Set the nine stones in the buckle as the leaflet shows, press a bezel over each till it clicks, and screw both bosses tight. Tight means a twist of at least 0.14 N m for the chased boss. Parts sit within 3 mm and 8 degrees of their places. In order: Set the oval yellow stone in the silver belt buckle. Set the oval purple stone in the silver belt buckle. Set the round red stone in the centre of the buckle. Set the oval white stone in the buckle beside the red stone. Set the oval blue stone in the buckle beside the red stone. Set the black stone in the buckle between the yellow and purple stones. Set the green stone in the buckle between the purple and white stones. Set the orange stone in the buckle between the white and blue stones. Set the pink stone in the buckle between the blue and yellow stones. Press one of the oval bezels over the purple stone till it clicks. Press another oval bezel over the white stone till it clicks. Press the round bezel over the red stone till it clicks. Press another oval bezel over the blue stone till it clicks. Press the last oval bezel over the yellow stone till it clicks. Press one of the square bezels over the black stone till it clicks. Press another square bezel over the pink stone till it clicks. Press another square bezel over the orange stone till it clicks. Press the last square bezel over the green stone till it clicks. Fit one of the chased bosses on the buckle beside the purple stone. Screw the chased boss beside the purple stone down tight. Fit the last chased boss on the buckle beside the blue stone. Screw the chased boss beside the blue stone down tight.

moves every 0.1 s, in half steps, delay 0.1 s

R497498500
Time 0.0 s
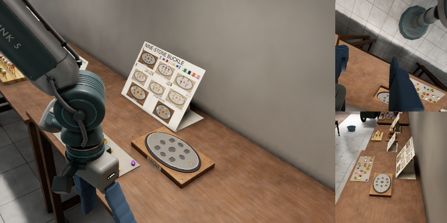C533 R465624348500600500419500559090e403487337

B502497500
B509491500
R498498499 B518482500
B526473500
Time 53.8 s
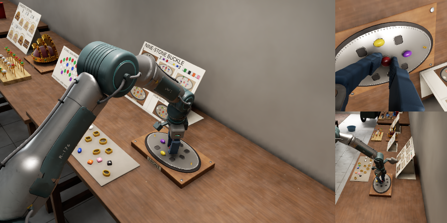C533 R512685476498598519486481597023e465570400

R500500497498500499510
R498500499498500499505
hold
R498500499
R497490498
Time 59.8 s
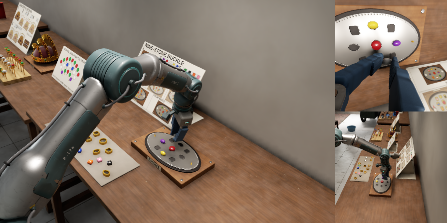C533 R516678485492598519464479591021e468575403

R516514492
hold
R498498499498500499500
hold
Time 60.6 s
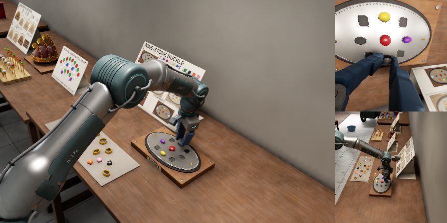C533 R520681484492598519460480589021e471579403

R496496499
hold
hold
hold
R500508497
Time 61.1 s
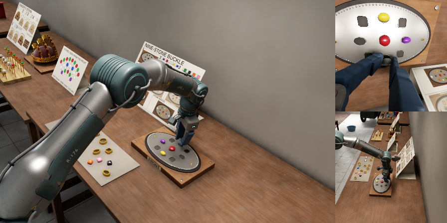C533 R520680484492598519460480589021e471579403

R498518496
R498520496
R498510499
R498504499
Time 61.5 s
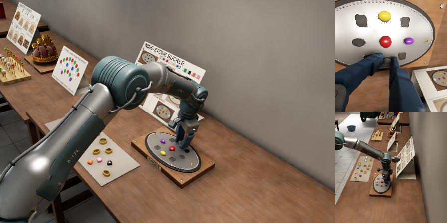C533 R520684484492598519460480589021e472580404

R498502499
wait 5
R500498497
hold
hold
R500500497500498500510
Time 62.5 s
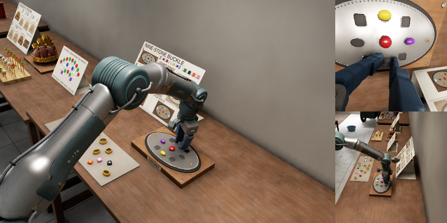C533 R520685484492598519459479589021e472580404

R500500497500498500507
R500498497500500500500
hold
R500490497
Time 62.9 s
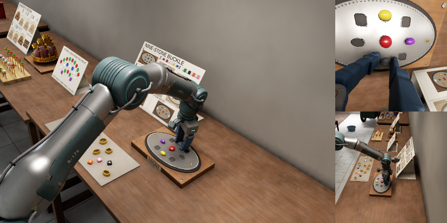C533 R520685484491598519459479589028e472580404

R497472498
R475458494
R437454492
R405462491500498500500
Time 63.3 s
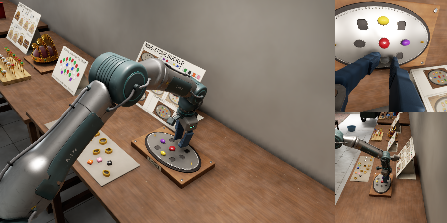C533 R517680483491598519459479589028e470577403

R387472490
R380482488500498500500
R380488488
R380492488
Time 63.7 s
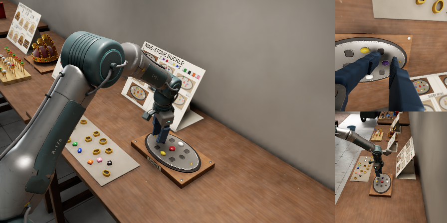C533 R493675481492598519458479588028e458564399

R380496488499498502500
R379498487
R379500487499498502500
R380504488
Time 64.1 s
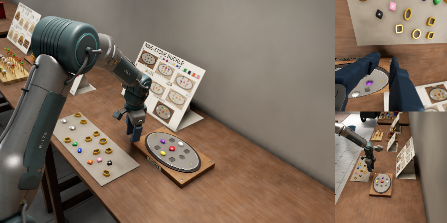C533 R468675479492598519457479588028e445556396

R383508488500498503500
R382512487
R382516487500498500500
R389522487500498500500
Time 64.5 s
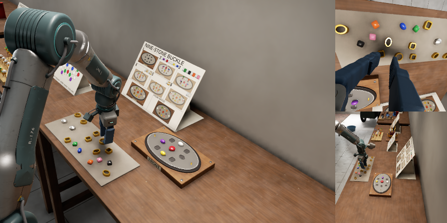C533 R443677477491598519457479588028e434552395

R398530488
R422536489500498503500
R453536493
R481526496
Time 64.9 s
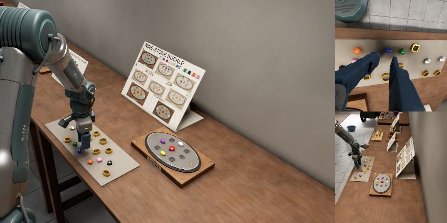C533 R425683476491598519455479587028e424552397

R494510498
hold
hold
hold
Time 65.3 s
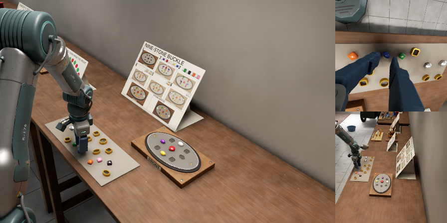C533 R422687476490598519455479587028e423554399

hold
hold
hold
R502498497
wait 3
R496506499500516500500
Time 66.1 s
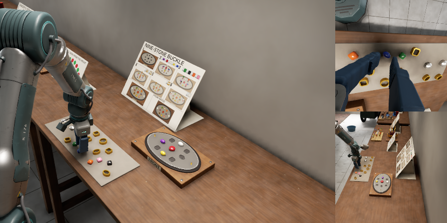C533 R423687476490598519455479587028e423554399

R492516501498528499500
R493526500498522499500
R498526499
R501516496
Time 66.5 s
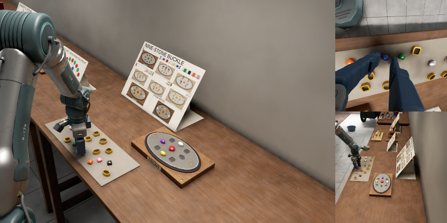C533 R421690476493598519467480592028e422555401

R500504497502500501488
R500502497
hold
hold
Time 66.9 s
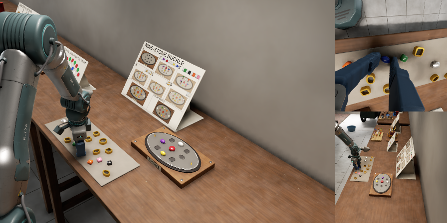C533 R422692476493598519468479592028e422556402

R501498498
R501482498
R507462497501498498494
R531442495501494498500
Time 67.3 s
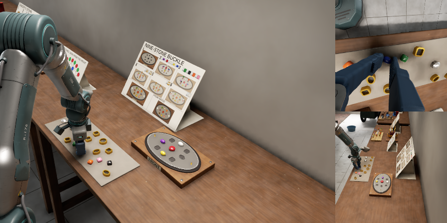C533 R422692476493598519468480592021e422556402

R563432491500488500500
R593440487500482503500
R583464490499484502500
R543486494500492500500
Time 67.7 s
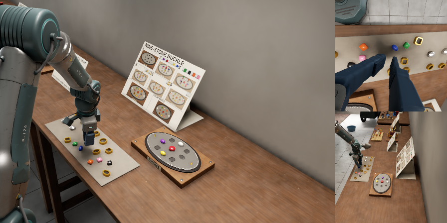C533 R433680475491598519460479589015e428551395

hold
hold
hold
hold
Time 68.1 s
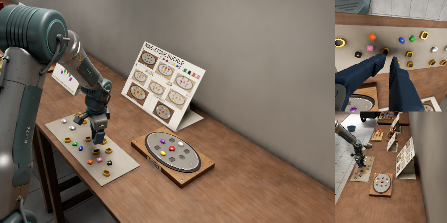C533 R439678474491598519457479588015e430551394

R500480497500500500514
R493466500500502500500
R464472509500514500500
R437496516500524500500
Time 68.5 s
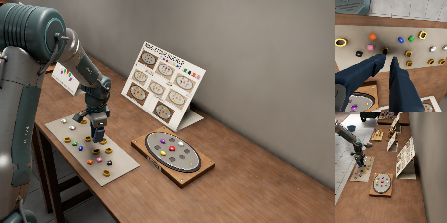C533 R438675474491598519458479588021e429549392

R432532520500524500500
R448558514500518500500
R471560506500510500500
R488544499
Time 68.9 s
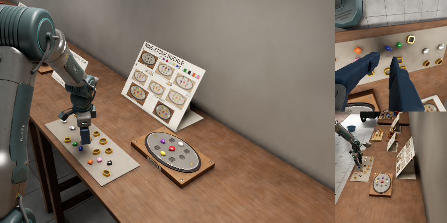C533 R427678478494598520471479593029e424552397

R498520496502502501500
hold
hold
R497508500501504498500
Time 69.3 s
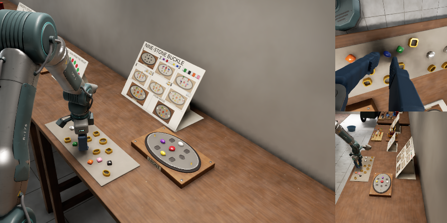C533 R424687479494598520474479594029e423555400

R492518504501506498500
R490526503500506500500
R496524499
R501516496
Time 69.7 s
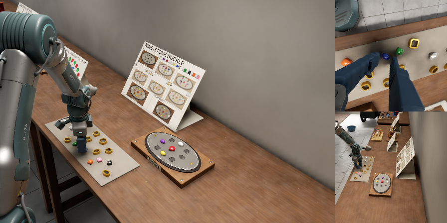C533 R423690480495598520477479595029e422557403

R502506497501500498487
hold
hold
hold
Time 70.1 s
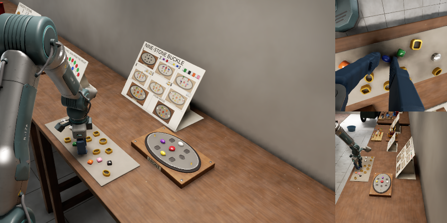C533 R423692479496598520477480595024e422558404

R500496500
R501480498
R507460497500498500494
R532440493502492501500
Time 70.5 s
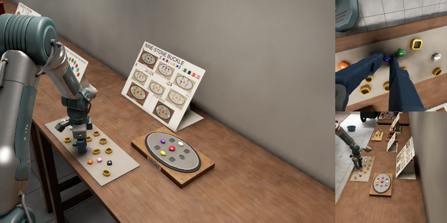C533 R423692480496598520477479595021e422557403

R561434490500486500500
R591442486499480502500
R608454483499476502500
R616468482500474500500
